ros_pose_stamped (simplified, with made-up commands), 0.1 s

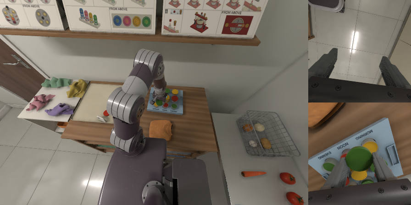R -67 -539 124, -3 -12 -99, 93 -36 1, 55. L 321 432 191, 0 0 -100, 0 100 0, 94. Base. Head -86 57. Camera -55 -70 839, 4 -54 -84, -100 -7 0
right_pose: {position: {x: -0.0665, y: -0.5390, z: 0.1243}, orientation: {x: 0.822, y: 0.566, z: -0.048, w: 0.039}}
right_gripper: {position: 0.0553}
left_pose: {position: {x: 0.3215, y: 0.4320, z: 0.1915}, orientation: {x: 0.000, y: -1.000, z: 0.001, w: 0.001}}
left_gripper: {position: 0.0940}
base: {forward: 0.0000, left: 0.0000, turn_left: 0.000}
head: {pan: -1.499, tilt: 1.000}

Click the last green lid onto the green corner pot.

right_pose: {position: {x: -0.1246, y: -0.5434, z: 0.1249}, orientation: {x: 0.859, y: 0.507, z: -0.061, w: 0.035}}
right_gripper: {position: 0.0443}
left_pose: {position: {x: 0.3215, y: 0.4320, z: 0.1915}, orientation: {x: 0.000, y: -1.000, z: 0.000, w: 0.001}}
head: {pan: -1.498, tilt: 1.000}
